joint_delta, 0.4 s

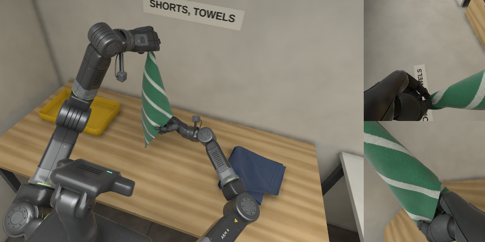R joints 84 27 -69 76 134 -45 22, 551 57 279, -49 83 -27, 86 51 0, 0, tips 19 47 122, 21 58 126, 5 54 124, -13 52 122, -27 53 109. L joints 118 10 -34 65 42 -91 -40, 601 112 619, 78 32 -53, -47 86 -17, 0, tips 20 -47 122, 21 -60 127, 4 -49 122, -13 -50 122, -28 -51 109. Torso joints 235. Base. Camera -97 -243 1010, 70 21 -69, 35 -93 8

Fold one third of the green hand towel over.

R537549455579445557574500t501529482i498478490m500493496r500500500l500500500 L493528508540521470580500t501469481i497527488m501503498r500500500l500500500 B500500500
